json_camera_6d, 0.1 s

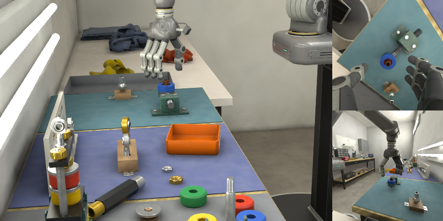R 1 -144 1886, 3 95 30, -66 24 -71, 104, tips 0 -65 176, 30 62 178, 0 62 178, -30 62 178. Camera 1399, -3 -96 -29
{"arm": {"position": [0.001, -0.144, 1.886], "rotation": [0.750, 0.174, -0.638, -0.660, 0.244, -0.710], "gripper": 0.104, "thumb": [0.000, -0.065, 0.176], "index": [0.030, 0.062, 0.178], "middle": [0.000, 0.062, 0.178], "ring": [-0.030, 0.062, 0.178]}}

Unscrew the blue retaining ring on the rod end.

{"arm": {"position": [0.001, -0.137, 1.888], "rotation": [0.532, 0.230, -0.815, -0.847, 0.175, -0.503], "gripper": 0.080, "thumb": [0.000, -0.053, 0.176], "index": [0.030, 0.050, 0.178], "middle": [0.000, 0.050, 0.178], "ring": [-0.030, 0.050, 0.178]}}
